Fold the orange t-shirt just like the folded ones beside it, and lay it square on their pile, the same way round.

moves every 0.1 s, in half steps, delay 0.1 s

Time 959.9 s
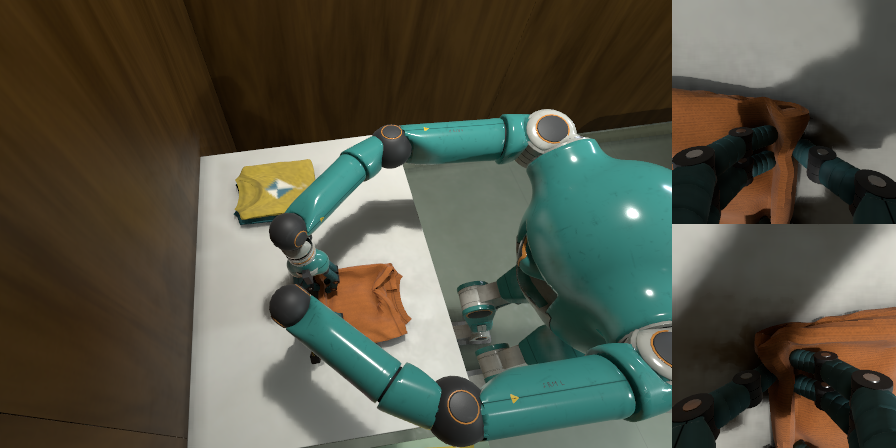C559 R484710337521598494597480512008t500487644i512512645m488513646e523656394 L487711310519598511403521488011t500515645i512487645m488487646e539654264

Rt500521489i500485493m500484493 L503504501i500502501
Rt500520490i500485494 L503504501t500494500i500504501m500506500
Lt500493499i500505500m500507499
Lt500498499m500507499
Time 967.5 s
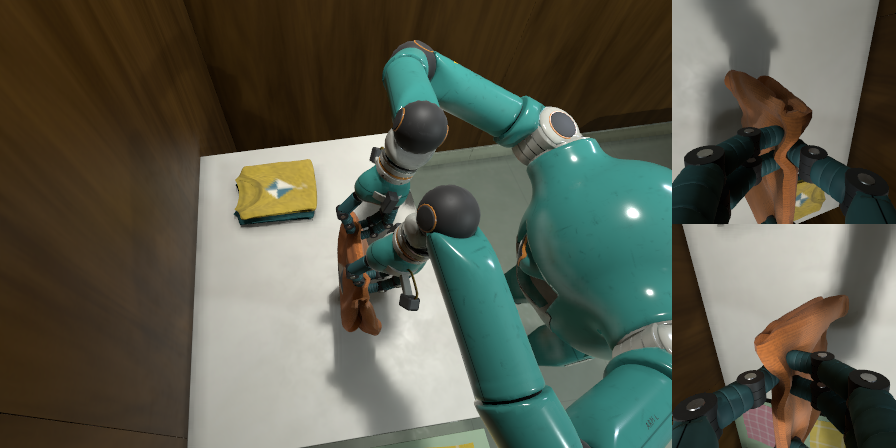C559 R504647339464592487592538511003t500489644i512509644m488509645e532621416 L507647312462592504408462489000t500509645i512492646m488493647e554618244

hold
hold
hold
hold
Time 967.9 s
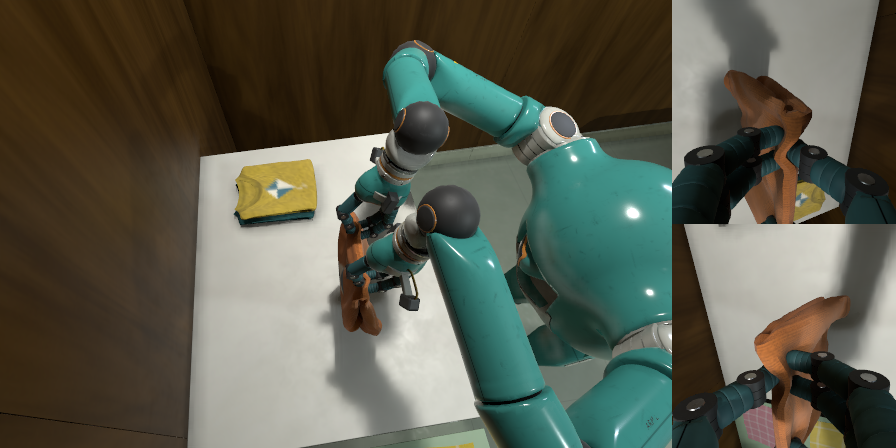C559 R504647339463592487592538511003t500489644i512509644m488509645e532621416 L507647312462592504408462489000t500509645i512492646m488493647e554618244

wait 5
B500498500
B501494500
B502491500
B502488501
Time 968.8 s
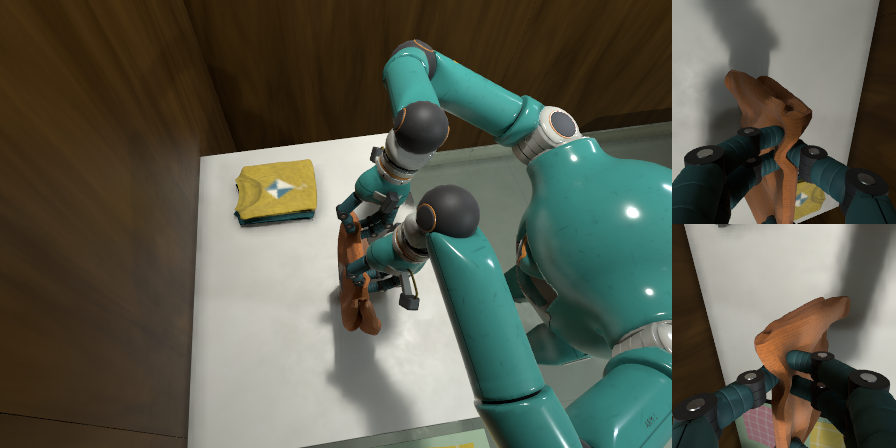C559 R504647340463592487592538511003t500489644i512509644m488509645e532621417 L507647313462592504408462489000t500509645i512492646m488493647e554618245

B502484501
B503481501
B504478501
B504476501
